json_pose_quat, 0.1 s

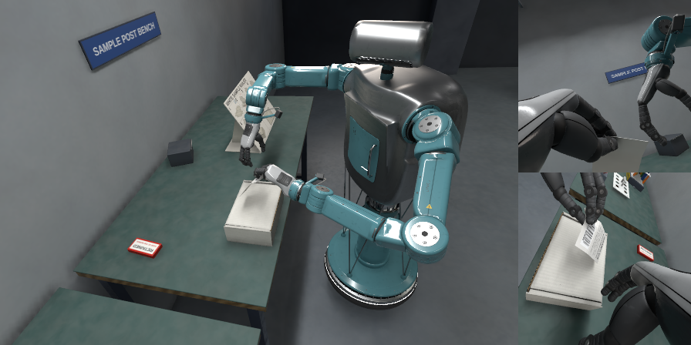R 523 -103 978, -20 -13 -97, 80 55 -24, 67, tips 15 6 125, 21 88 125, 4 88 125. L 538 49 1002, 39 -78 -49, -58 20 -79, 0, tips 16 -42 124, 21 -53 125, 4 -54 125. Base. Camera 677 800 1604, -14 -78 -61, -96 25 -10
{"right": {"position": [0.523, -0.103, 0.978], "rotation": [0.057, -0.464, -0.878, 0.107], "gripper": 0.067, "thumb": [0.015, 0.006, 0.125], "index": [0.021, 0.088, 0.125], "middle": [0.004, 0.088, 0.125]}, "left": {"position": [0.538, 0.049, 1.002], "rotation": [0.006, -0.381, 0.776, -0.503], "gripper": 0.000, "thumb": [0.016, -0.042, 0.124], "index": [0.021, -0.053, 0.125], "middle": [0.004, -0.054, 0.125]}, "base": [0.000, 0.000, 0.000]}

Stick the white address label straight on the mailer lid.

{"left": {"position": [0.531, 0.049, 1.001], "rotation": [0.004, -0.386, 0.773, -0.503], "thumb": [0.019, -0.050, 0.121], "index": [0.021, -0.046, 0.122], "middle": [0.005, -0.053, 0.124]}}
